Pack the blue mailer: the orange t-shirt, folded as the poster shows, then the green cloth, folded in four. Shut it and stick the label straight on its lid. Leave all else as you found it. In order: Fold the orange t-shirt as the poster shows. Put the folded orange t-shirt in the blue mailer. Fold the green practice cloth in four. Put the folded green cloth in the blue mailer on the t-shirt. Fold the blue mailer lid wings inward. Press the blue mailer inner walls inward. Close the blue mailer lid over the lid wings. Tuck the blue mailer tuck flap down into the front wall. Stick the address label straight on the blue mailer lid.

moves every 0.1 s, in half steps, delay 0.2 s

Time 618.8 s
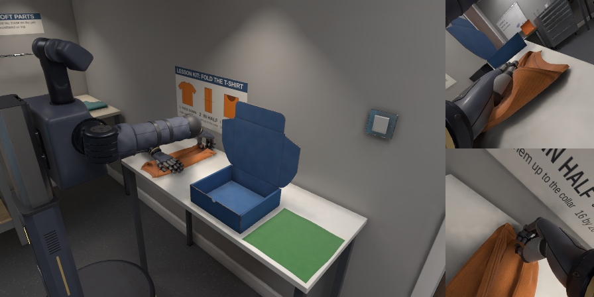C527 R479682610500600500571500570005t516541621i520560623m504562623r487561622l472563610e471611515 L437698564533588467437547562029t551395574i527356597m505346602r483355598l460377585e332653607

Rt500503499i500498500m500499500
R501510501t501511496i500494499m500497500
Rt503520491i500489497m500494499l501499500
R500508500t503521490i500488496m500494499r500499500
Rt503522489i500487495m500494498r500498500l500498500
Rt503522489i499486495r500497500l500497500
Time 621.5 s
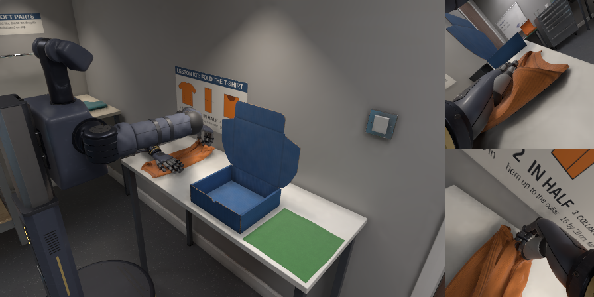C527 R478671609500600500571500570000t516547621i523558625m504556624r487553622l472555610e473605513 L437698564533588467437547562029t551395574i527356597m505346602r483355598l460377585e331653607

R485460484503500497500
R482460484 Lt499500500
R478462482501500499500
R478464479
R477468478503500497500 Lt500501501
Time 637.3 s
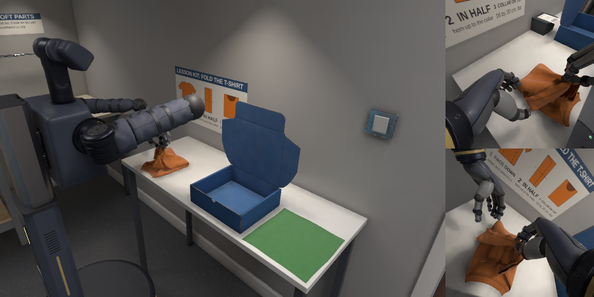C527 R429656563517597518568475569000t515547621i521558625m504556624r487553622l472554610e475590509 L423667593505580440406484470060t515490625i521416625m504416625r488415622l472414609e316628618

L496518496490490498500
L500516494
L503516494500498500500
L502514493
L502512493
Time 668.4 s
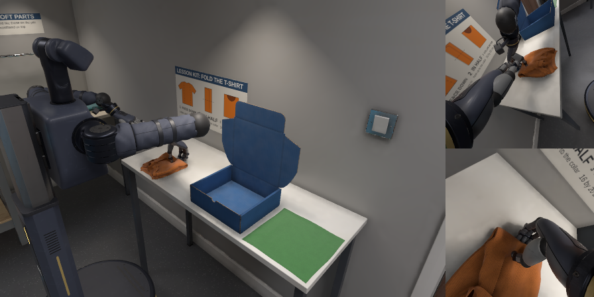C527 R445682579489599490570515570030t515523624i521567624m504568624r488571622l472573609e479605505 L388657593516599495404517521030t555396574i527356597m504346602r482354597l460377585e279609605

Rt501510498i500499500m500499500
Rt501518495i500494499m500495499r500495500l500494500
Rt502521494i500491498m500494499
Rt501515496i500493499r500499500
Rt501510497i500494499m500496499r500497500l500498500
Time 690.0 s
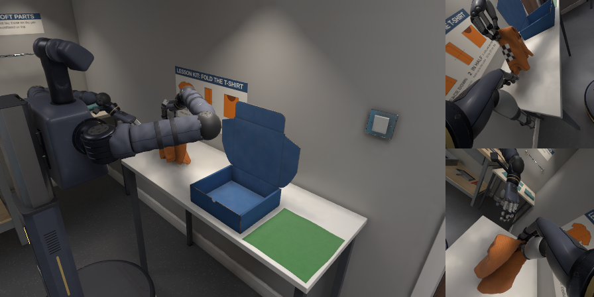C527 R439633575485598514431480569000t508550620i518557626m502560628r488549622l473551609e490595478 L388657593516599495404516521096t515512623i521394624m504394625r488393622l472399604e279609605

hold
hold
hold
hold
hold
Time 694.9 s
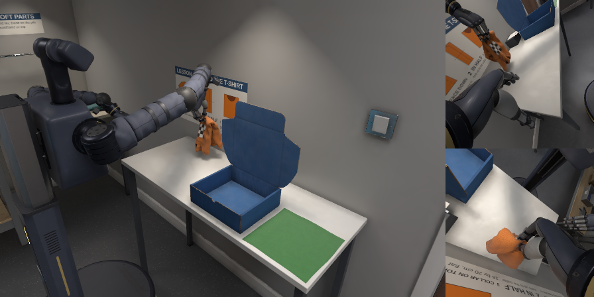C527 R482630588534590528432544441000t508550620i518557626m502560628r488549622l473551609e468585516 L388657593516599495404516521096t515512623i521394624m504394625r488393622l472399604e279609605

R487524482
R484526479500496500500
R484526479
R483526481499498501500
R483528481500498503500
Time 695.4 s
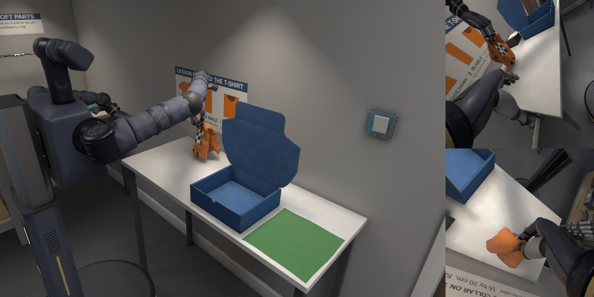C527 R479636583533590530434544439000t508550620i518557626m502560628r488549622l473551609e474588509 L388657593516599495404516521096t515512623i521394624m504394625r488393622l472399604e279609605

R483528481e517508480
R483528481e514506482
R480528481e512508486
R478532479
R478532479499500501500
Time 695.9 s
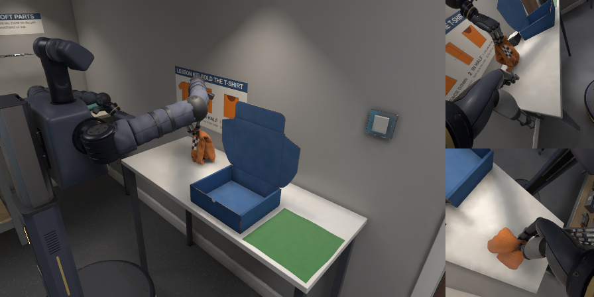C527 R474644578532590530434544438000t508550620i518557626m502560628r488549622l473551609e479591504 L388657593516599495404516521096t515512623i521394624m504394625r488393622l472399604e279609605

R480532478
R479532476
R477530478
R477528478499500501500
R477528478
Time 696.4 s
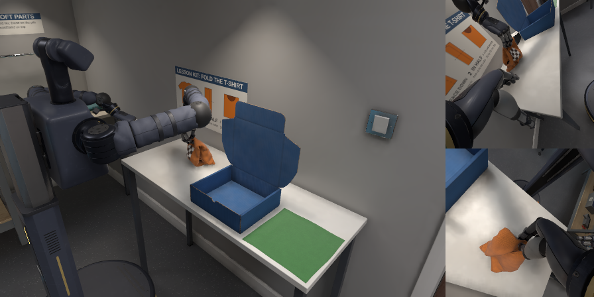C527 R468653572531590530434543438000t508550620i518557626m502560628r488549622l473551609e482595500 L388657593516599495404516521096t515512623i521394624m504394625r488393622l472399604e279609605

R480526478
R479524476499500501500e506506489
R479524476497500503500e505502490
R479522476497500503500
R477520478498500504500
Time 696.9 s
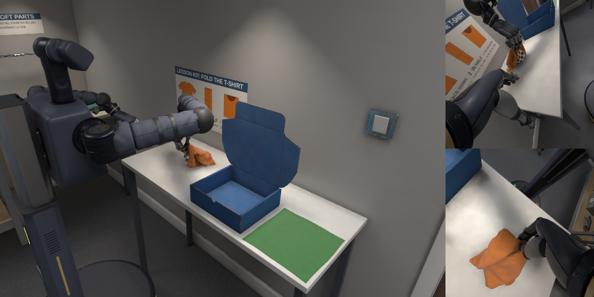C527 R461660565531591528434542438000t508550620i518557626m502560628r488549622l473551609e484598496 L388657593516599495404516521096t515512623i521394624m504394625r488393622l472399604e279609605

R477522478
R477520478497498503500
R479520476
R477520475497500503500
R476518476
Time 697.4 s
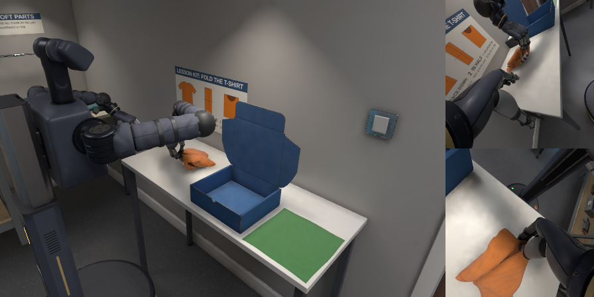C527 R455666559528592527433539437000t508550620i518557626m502560628r488549622l473551609e485601494 L388657593516599495404516521096t515512623i521394624m504394625r488393622l472399604e279609605

R476518476497500503500
R476518476
R476516476497500503500e502504496
R477514475e502502496
R479512476498500504500e503506492
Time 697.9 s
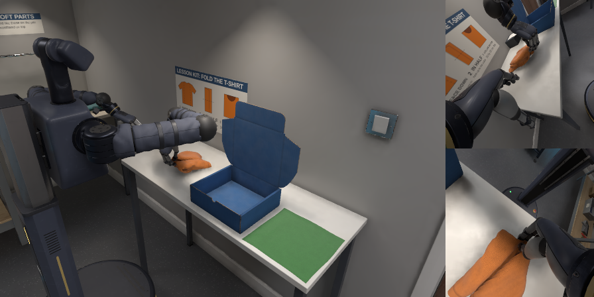C527 R448672552526593525432536436000t508550620i518557626m502560628r488549622l473551609e486603492 L388657593516599495404516521096t515512623i521394624m504394625r488393622l472399604e279609605

R487508485
hold
hold
R499500501
hold
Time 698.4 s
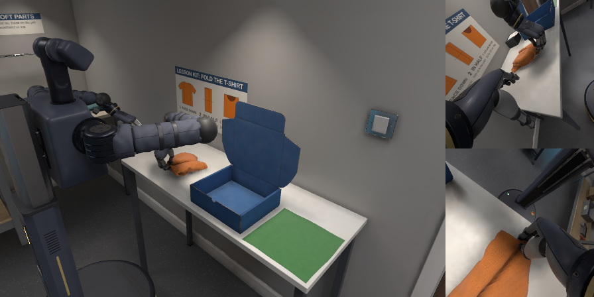C527 R444674548524594523431534436000t508550620i518557626m502560628r488549622l473551609e486604491 L388657593516599495404516521096t515512623i521394624m504394625r488393622l472399604e279609605

hold
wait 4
R497500497500500497500
R497502497t509514493i502483493m502487493r500502500l499502500
R497500497t507495501i503496497m502497496r499510500l500507500
R497500497t507487504i502500499m501498497r500509499l500507500
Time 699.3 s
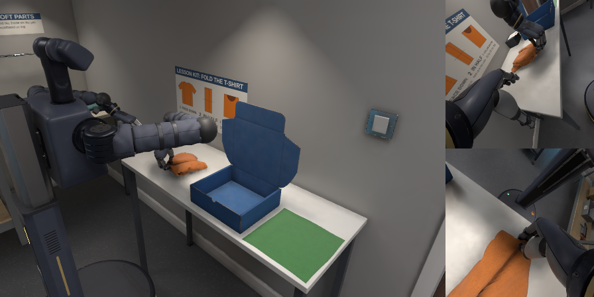C527 R444674548525594523432535436000t508550620i518557626m502560628r488549622l473551609e486604491 L388657593516599495404516521096t515512623i521394624m504394625r488393622l472399604e279609605

R497498497t506477505i501509500m501506498r500513500l500513500
R497498497t506483504i501506500m500503498r500506500l500507500
R497498497t502484502i501511500m500509500r500510500l500510500
R497496497t500497500i500503500m500502500r500503500l500505500
R496486496499504501500t499496499i500505500m500505500r500506500l500507500
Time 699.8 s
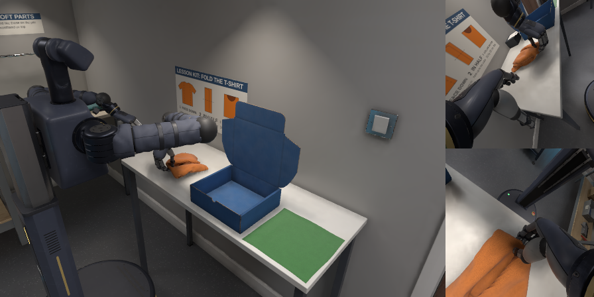C527 R443674547526594523432535436020t516529625i521564625m504563625r488563622l472564609e486604491 L388657593516599495404516521096t515512623i521394624m504394625r488393622l472399604e279609605

R493476493496508504500m500503500
R493474493497510506500t499497500i500503500m500504500r500504500l500504500
R495474494498510504500t500497500i500503500m500504500r500503500l500504500 Lt500498500i500501500r500501500
R497474494497512503500 L506498500t500499500m500501500
R497476494496512504500t500498500i500502500m500502500r500502500 L514498501501502501500t500498501i500501500r500502500l500498499
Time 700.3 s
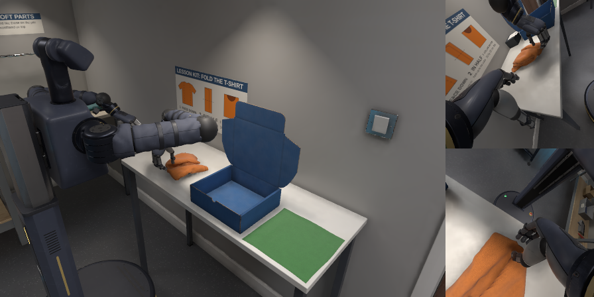C527 R442669546524595520427531439032t515523624i521570625m504570625r487570622l472572609e487602489 L388657593516599495404516521096t515512623i521394624m504394625r488393622l472399604e279609605

R500478497497514506500l500501500 L517498501i500501501m500502500
R503478500497520506500i500501500m500501500r500502500l500501500 L518498502500502500500t500498501i500503501m500503500r500503500l500499500
R506478500498526507500e505486482 L521496502500504500500
R509478498498528507500t500499500i500501500l500501500e505486479 L523496501501504501500t500497501i500504501m500504500r500503500l500502501
R511478498498530507500 L524496500501504501500t500494501i500503501m500501500
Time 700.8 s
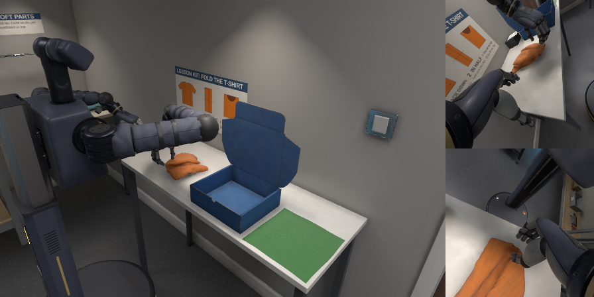C527 R442662545522596514417526451036t515521624i521572625m504573625r487573622l472575609e488600486 L392657594515599495404516523096t515510624i521397625m504396625r488397622l472398604e284613608

R514476498500532508500t500499500i500501500m500501500r500501500l500501500 L527496500t500497500i500504500m500503500r500503500l499500500e530512516
R517478498498532510500 L528496501501504501500t500495501i500503500l500502501e532510517
R518480499497530508500t500499500i500501500m500501500l500501500 L530496503t500487502i500508501m500505500r500504500l500504502
R520480498498530507500 L530498503501504501500t500499500i501500500m500501500l500501501
R520482498498530507500t500499500i500501500m500501500r500501500l500501500 L530496503501504501500t500492501i500504501m500503501r499505500l500504502
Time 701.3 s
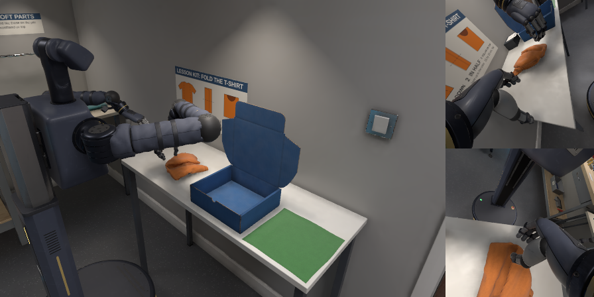C527 R445656544518598506404518477038t515520624i521573625m504574625r487574622l472576609e490598478 L399656594514599496405514527088t516504625i521403626m504400625r488400622l472400605e293617613

R521486497498530507500t500499500 L531494502500504500500t499505498i500499499m500504500l501500500
R523488498498532507500t500499500i500501500m500501500l500501500 L534494502500504500500t499501499i500502499m500505500r500505500l501504502
R523490498498532507500t500499500 L532496503501504501500i500501499m500504500r500503500l500503501
R523494498500530508500 L532496503501504501500t500498499i500504500m500505500r500504500l500504502
R523498498501530507500e503498465 L532496503501504501500i500504500l500503501
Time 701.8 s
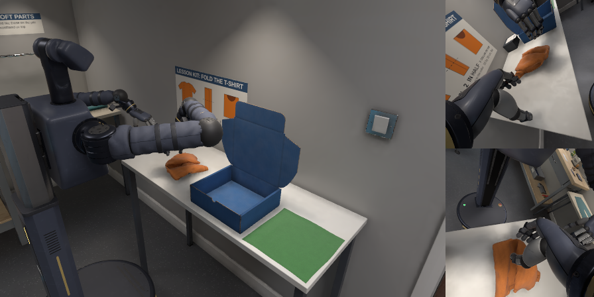C527 R451652543512599500401512507041t515519624i521575625m504575625r487575622l472577609e491599470 L408655595512599496406513530079t515500625i521406625m504406625r487407621l473404607e303621617

R523500501503530506500 L533496500501504501500t500497500i500505500m500505500r500504500l500504502
R524500503504530504500 L533494500501504501500t500495500i500504500r500503500
R527500503504530504500t500499500i500501500m500501500r500501500l500501500 L532496503501504501500t500491500i500504500r500505500l500505501
R528500501503530503500 L532496503501504501500t500497500i500503500m500503500r500503500
R530500503503532503500 L531496502500504500500t500496500i500505500m500505500r500504500l500504500
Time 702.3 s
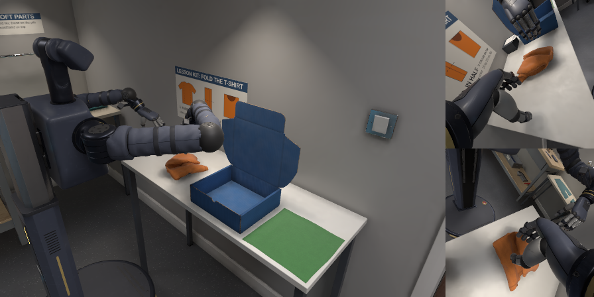C527 R457651544505600499407505535041t515519624i521575625m504575625r487575622l472577609e492599461 L417654596510599496407511534068t515495624i521412625m504412625r487412621l472410609e315623619

R529500506504532504500 L528496501500504500500t500493500m500503500r500503500
R532498506504530504500 L528496501501504501500t501483499i500508500m500504500r500504500l500503500
R535498506504530504500 L527496503501504501500t501500500i500501500m500501500
R534500507504530504500e498498477 L527496503500504500500t500493499i500506499m500505499r500504500l500503500
R535500509504530504500e498498480 L525496501500504500500t499504500i500501500m500504500
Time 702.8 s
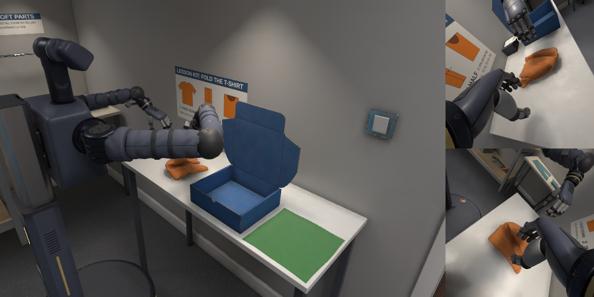C527 R466651545501600501421500561043t515518624i521576625m504576625r487576622l472578609e492601453 L426653596509600496408510538048t515481624i521420625m504417626r487418621l473416609e324624620

R538500509504530504500e497496479 L523496501t499500500i500502500r500503500l500503500
R538502509504532504500 L520498501501502501500t500499500i500501500m499500500
R539498510504532504500 L520496501t500500501m499502500r500502500l500502500
R539498510504530504500 L518496502500502500500t500496500i500502500
R538500509503528503500 L514498501500504500500t500501500i500501500
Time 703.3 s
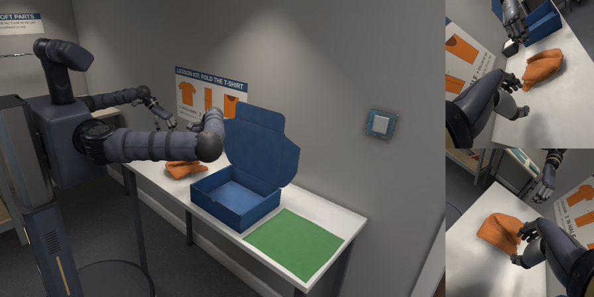C527 R476651548497600505443494582043t515518624i521576625m504576625r487576622l472578609e491600448 L432652597508600496409509541046t515482624i521423625m504421625r487422622l472420609e332625620

R524500505501518501500
Lt500502500
R499500501501500499500
hold
L501500499t500499500r500501500l500501500
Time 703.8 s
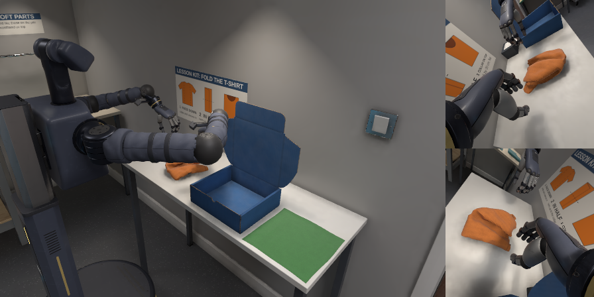C527 R482651549496600507458492590043t515518624i521576625m504576625r487576622l472578609e491601447 L435651597508600496410508542044t515483624i521424625m504423625r487423622l472421609e334625620

R500502500500502500500 L507500499500496500500m500501500
R499506501500504500500 L513500499500492500500
R497508503500506500500 L517500498501490501500t500495500i500502500m500502500
R497508506499508499500 L519502497501488501500t500499500i500500501m501500500r500501500l500501500
R497510506499508499500 L521504497500486500500t500495499i500502500m500502500
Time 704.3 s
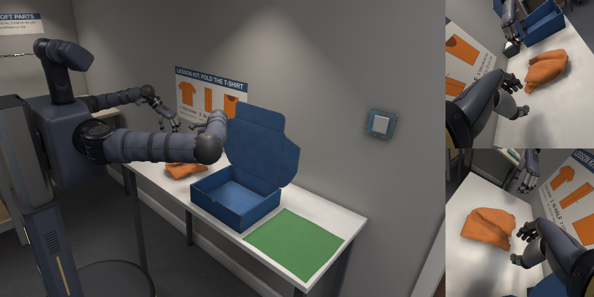C527 R482652550496600508459491591043t515518624i521576625m504576625r487576622l472578609e491601447 L437651597508600497408508539043t515482624i521424625m504424625r487424622l472422609e336625620

R497512506499508501500 L524504494500486500500t500499500i500500501m500501500r500502500l500502500
R497514506499510501500 L527506494501484501500t500501500i500501500
R498514507500510500500 L527508494501482501500t500501500i500501500
R497516508499510499500 L527510491500482500500t500501500m500501500r500501500l500501500e521496497
R497518508499510499500 L529512490500482500500i500501500m501500500r500502500l500502500
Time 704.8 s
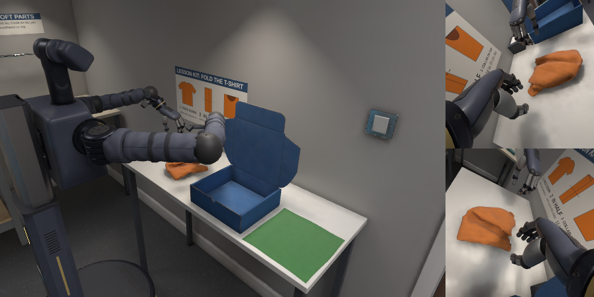C527 R481656551497600507468493594043t515518624i521576625m504576625r487576622l472578609e491601448 L443653596507600498404507525039t515479624i521425626m504426625r487425622l472424609e342625619

R497518508499512499500 L530514492501482501500t500496500i500503500m500501500
R497520508500512500500 L532516490501482501500t500498500i500502500m500502500r500502500
R498520510500512500500 L533516489500480500500t500495499i500503499
R498522510499512499500 L532518487500480500500t500499500i500501500m500503500r500501500l500502500
R497524511499512499500 L532518487501480501500t500498500i500503500m500501500r500501500
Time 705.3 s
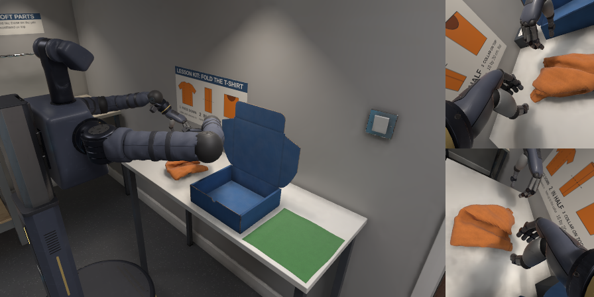C527 R481661554498600506478494597043t515518624i521576625m504576625r487576622l472578609e491601450 L452657593506600499400506508035t515477624i521428626m504427625r488428622l472425609e350626617

R497524511497510500500 L530520486501480501500t500501501i500501500m500502500r500501500
R499524511497508500500e502498520 L532522485500480500500t500497500i500502500r500501500
R499526514499506499500e502498520 L535522482500482500500t500501500m500501500r500501500l500501500
R498524513500506500500 L535526482501482501500i500499500m500501500
R497526511 L534530480501482501500t500501500i500501500r500501500
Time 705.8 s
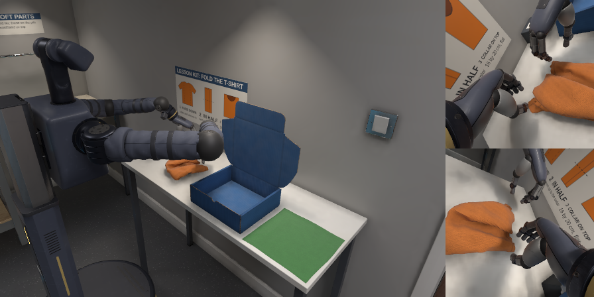C527 R480668557499600504487496599043t515518624i521576625m504576625r487576622l472578609e492601455 L461662589505600500401505489030t515475624i521431625m504430625r488429621l472427609e361628613

R500524508499504499500 L531532483500484500500i500499500
R500524506 L525532486500484500500
R500524503 L516532491500488500500
R500522500 L509532495500492500500
R500520500 L504530496i500501500
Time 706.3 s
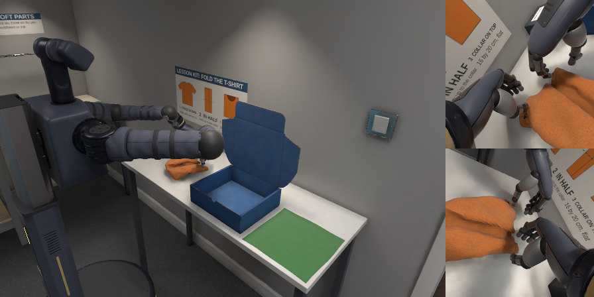C527 R480675559500600503491497600043t515518624i521576625m504576625r487576622l472578609e492604459 L469671585503600501404504473030t515476624i521431625m504431625r488430621l472428609e369633607

R499518501 L503528497
R499516501 L501528499
R500512500 L500524500
R500508500 L500512500
hold
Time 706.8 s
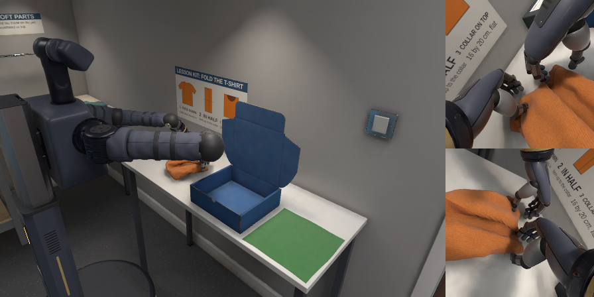C527 R480680560500600503491497599043t515518624i521576625m504576625r487576622l472578609e492606460 L470679584503600501404504471030t515476624i521431625m504431625r488430621l472428609e369637605

hold
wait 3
R499502499 L500504500
R499506496 L500506500t500499501
R499510496 L499508499
R497510497 L499510499
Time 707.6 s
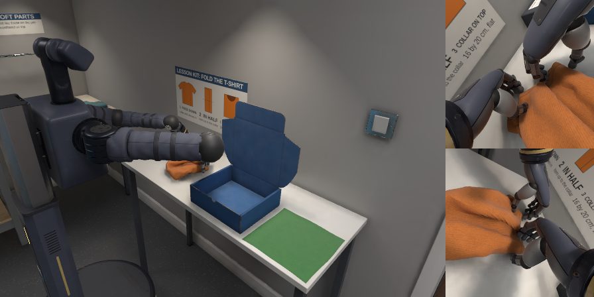C527 R480681560500600503491497599043t515518624i521576625m504576625r487576622l472578609e492606459 L470681584503600501404504471030t515476624i521431625m504431625r488430621l472428609e369638605

R497510497
R499512499
Lt500501500
R501510499t502499501
Lt500502500
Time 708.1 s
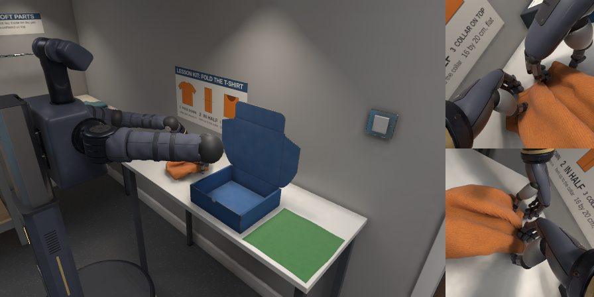C527 R479682559500600503490497599043t513518624i521576625m504576625r487576622l472578609e492607460 L470681584504600501404504471028t515474625i521431625m504431625r488430621l472428609e369638605

Rt503498501
Rt502502500i500499500r500494500l500495500 Lt501500500i500501500m500502500r500502500l500502500
Rt502509499i499495500m500498500 Lt501498500m500501500r500503500l500504500
Rt502515497i499492499m500496499 Lt501494499i500503500r500506500l501506500
R500508500t502518496i500491498m500495499l501498500 Lt501490498i500505499m500502499
Rt503523494i500489497m500493498r500498500l501497500 Lt501486496i500507498m500503499r500504500l500504500
Rt501513497i500492499r500497500l500496500 Lt501487496i500506498m500504499
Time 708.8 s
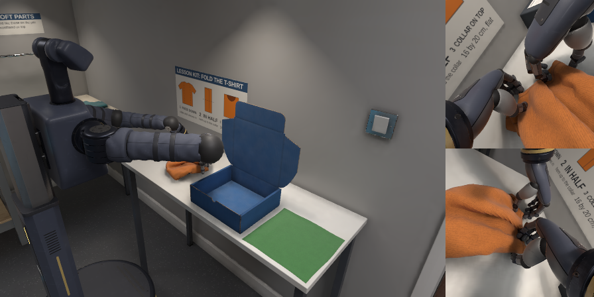C527 R480682559500600503491497600030t515526623i521570625m504573625r487570622l472573609e492607459 L470681584503600501404504471024t515471624i521433625m504432625r488435621l472433609e369638605

Rt501510497i500493499m500494499r500496500l500496500 Lt502485495i500507498m500505499
R500504497t500503500i500496500m500496500r500495500l500495500 L501502501i500506499r500501500l500501500
R500506497t500498501i500498500m500497501r500495500l500495500 L501502501t500494498r500502500l500502500
Rt499495503i500500501 L500504500t500498500i500504499r500503500l500503500
R501508499t499494503m500500501r500497500l500497500 L500504500t499501502i500502500m500501501r500503500
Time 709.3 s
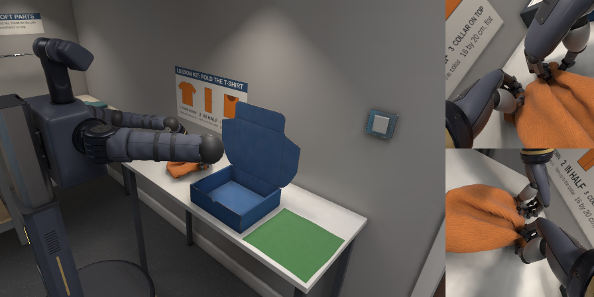C527 R479683559500600504491496599006t517542620i521562623m504565623r487565622l472567609e492607459 L470682584503600501404504471002t517456620i521440624m504438624r488438621l472436609e369638605

Rt499494503i500501501r500498500l500498500 L501504501t499504502i500501500m500500501
Rt500495502m500500501r500498500l500498500 L501506501t499506502i499500500r500502500l501502500
Rr500498500l500498500 Lt499506502r500502500
Rt499494501r500498500l500498500 Lt499506502l500502500
Ri500502501 L499508501t499507503i500499501
Rt499494502
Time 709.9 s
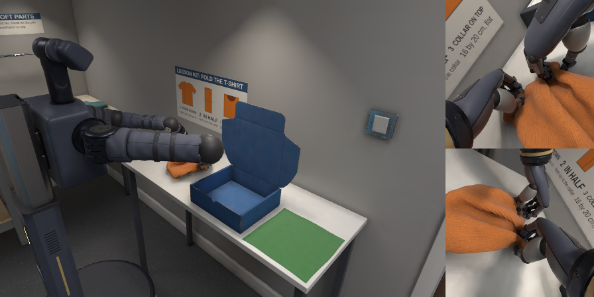C527 R479682559500600504491496599011t516537622i521562624m504565625r487560622l472562609e492607459 L470682584504600501404504471004t516458621i520440624m504438625r488443621l472440609e369638604

Rt499493502i500503501m500501500r500503500l500503500 L499508501500500503500t499508503r500498500l500498500
Rm500499500r500505500l500505500 Lt500505502r499500500l501500500
Rt499492502i500503501 Lt500501500i500502499m500501500r500501500
Rt500498501i500501501m500499500r500498500l500498500 Lt501495499i500505499m500502500l500501500
Rt501507498i500496499m500498499 Lt501491497i500507498m500503499
Rt502516494i500491497m500496498 Lt501491497i500506498m500503499
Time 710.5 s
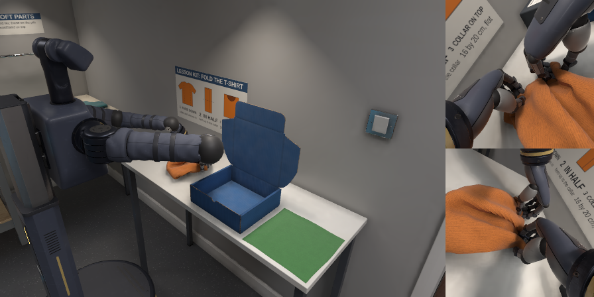C527 R479682559500600504491496599013t515535623i521563625m504564625r487564622l472566609e492607459 L470682584503600501404503471005t516459622i520440625m504438625r487443621l473441609e369638604

Rt502518494i500491497m501495498r500498500l500498500 Li500506498m500503499r500501500l500501500
R501508499t502521490i500488496m501494498 Lt501489496i500508497m500503499
Rt503522489i499487495m500494498 Lt501488495m500503499
R501510499t503523488i499486495m500493498r500499500l500499500 Lt503480490i499513495m500506498l500501500
Rr500498500 Lt503479490i499514495
R501510499t503523488i500485495l500498500
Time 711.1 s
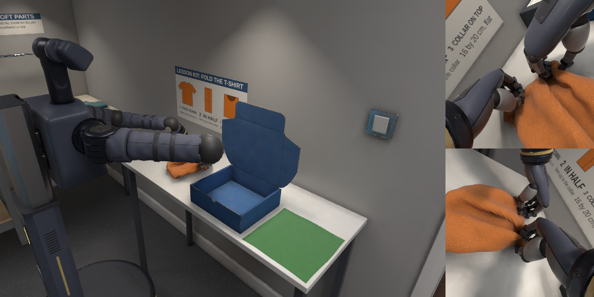C527 R479682559500600504491496599003t516543621i520560624m504561624r487559622l472561609e492607459 L470682584503600501404503471000t516455621i521441625m504442624r488444621l472442609e369638604

Rt503524488m500492497 Lr500501500l500501500
Ri499484495r500499500 L501510501t503476487i499518493m501507497
Ri499484494r500499500l501499500 Ll500501500
Rt503525487m501492497r500498500l501499500 L501508501t503475487r500501500
Ri499483494m501492497
Rl500499500 Lt504475486m500508497l500501500
Rt503526487 L500510503i500519492r500501500
Rm500492497l500499500
Rr500499500
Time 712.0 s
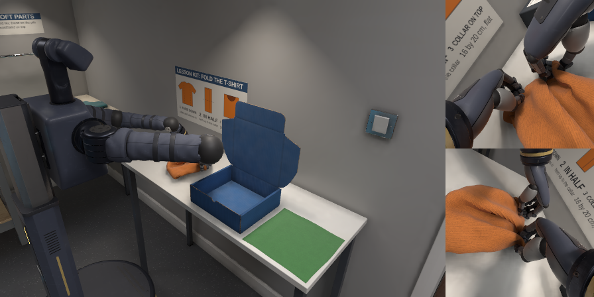C527 R479682559500600504491496599002t516542622i520559625m504559624r487556622l473558609e492607459 L470682584503600501404504471000t516454622i521440625m504442624r488446621l472444609e369638604

Rt503527486i500483493m501491496l500499500
Ri500482493
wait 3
R500506503 L498504504
R497500506 L497498508
R495492510 L492492512m501507497
R495488513t503527486l500499500 L491486514
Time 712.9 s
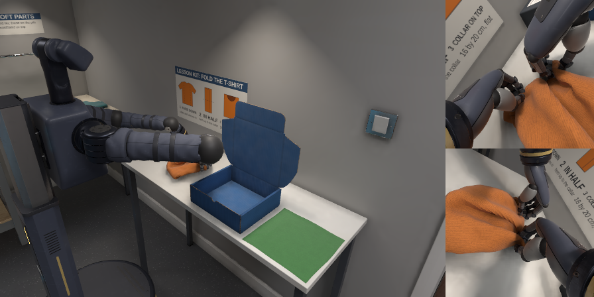C527 R479682559500600504491496599002t516542622i520559625m505559625r487555622l473557609e492607460 L470682584503600501404503471000t517454621i523441625m504443624r488446621l472444609e369638605

R494488517500502500500r500499500 L489488515500502500500
R492492518 L488492516500504500500
R492496524500502500500t503527486 L486496521500506500500
R492498526500504500500 L487498525499506499500
R490500531 L487498528500506497500
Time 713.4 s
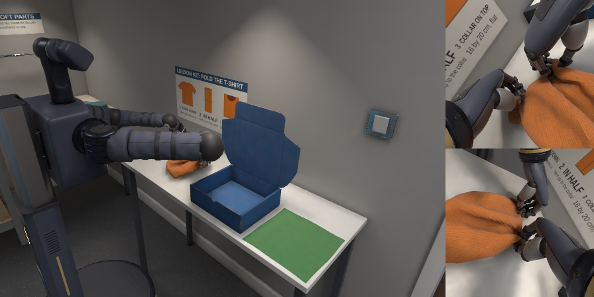C527 R478680563500600503492497600002t516542622i520559625m505559625r487554622l472556609e492607464 L467679589503600501404503473000t517454621i523441625m504444624r488446621l472444609e365637608

R490498533500504500500 L486498529500508500500
R491498535500504500500m500490496 L486500532500508500500
R493498536501504499500 L486500535500508500500
R494500538501504499500 L486500535500508500500
R495500537501504501500e494498535 L487498536500508497500
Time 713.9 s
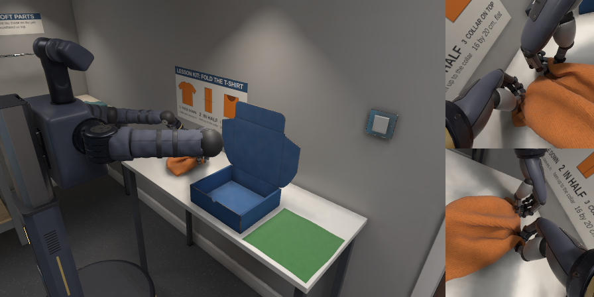C527 R475679572499600503495497600002t516543622i521560625m504559625r487554622l472556609e491607473 L463679597504600501402504480000t517454621i523441625m504444624r488446621l472444609e359636611

R497498535501504501500 L490498536499508499500
R498498534 L490500536500508500500
R500500533501502499500 L493498534501508499500
R503498533504502499500 L494498532500506497500
R504498531 L494498532500506497500e488490508
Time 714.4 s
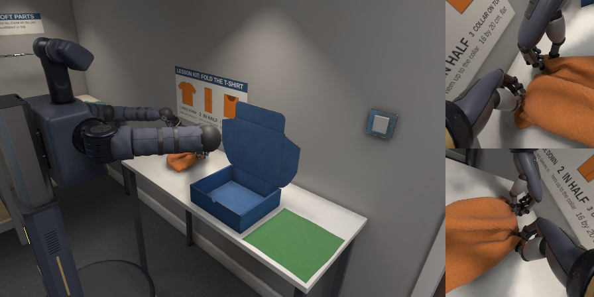C527 R474679583499600504499496600002t516543622i521560625m504559625r487554622l472556609e489608482 L460679607505600501401505487000t517454621i523441625m504444624r488446621l472444609e354634614

R506500530503502500500 L494500532500506497500
R507500531 L498500531500506497500
R506500530503502500500 L498500531500504497500
R509498527 L499498528500504497500
R507498526503502500500 L500498527500504497500
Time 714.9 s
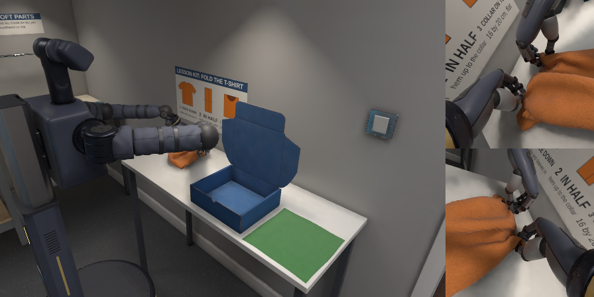C527 R476679592499600507500493600002t516543622i521560625m504559625r487554622l472556609e487610489 L459679616507600500401507493000t517454621i523441625m504444624r488446621l472444609e352632615

R507498523 L502500526500504497500
R508500520501502499500 L503500521500504497500
R508500517 L502500517501504499500
R506500516503500500500 L501500516
L501498510500502500500
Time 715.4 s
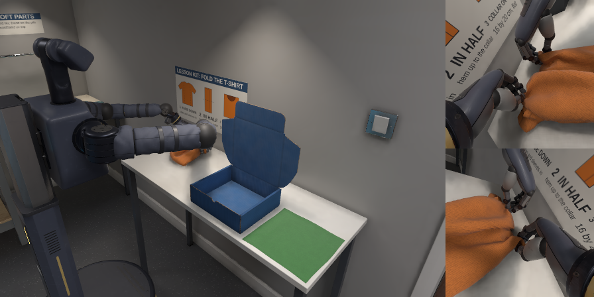C527 R478679598500600508502492600002t516543622i521560625m504559625r487554622l472556609e485611494 L460678623510600500401510497000t518454621i523441625m504444624r488446621l472444609e352632615

hold
hold
hold
hold
R500490500e500488506 L499492499
R500482500 L499482499
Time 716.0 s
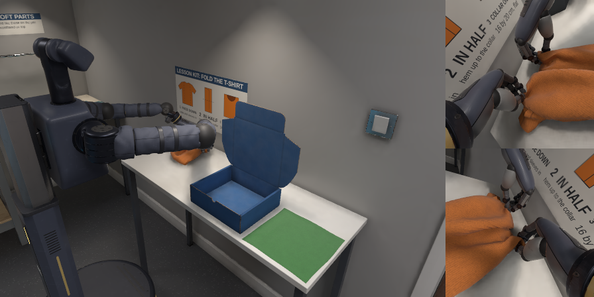C527 R478679600500600510502490600002t516543622i521560625m504559625r487554622l472556609e485612494 L460678624510600500401510498000t518454621i523441625m504444624r488446621l472444609e352632615

R499476499 L497476500
R497476494 L496476498
R496470496 L496472496
R495468494 L495468494
R495468491 L492466491
